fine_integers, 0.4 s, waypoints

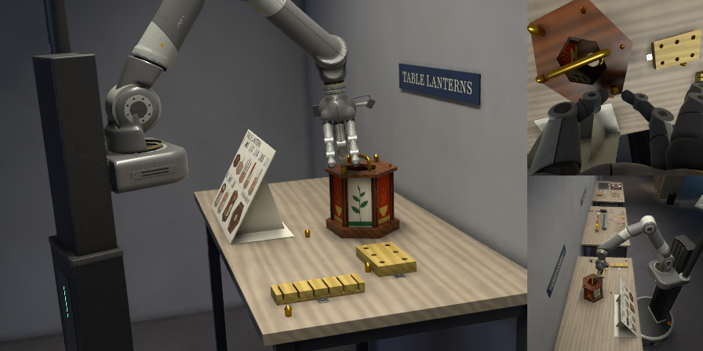R 588 -144 228, 6 -5 -100, -58 -81 1, 22, tips 0 -24 176, 30 123 159, 0 21 178, -30 124 157. Base. Camera -483 -1592 614, 48 85 -23, 86 -50 -6
58780,-14361,22806,29596,-9496,1203,2183,0,-2403,17577,3034,12274,15881,0,2110,17807,-3034,12434,15712,0,0,0

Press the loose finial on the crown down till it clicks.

58682,-14301,22915,29760,-9552,925,2156,0,-2400,17567,3034,12481,15677,0,2071,17799,-3034,12461,15689,-1,0,-5
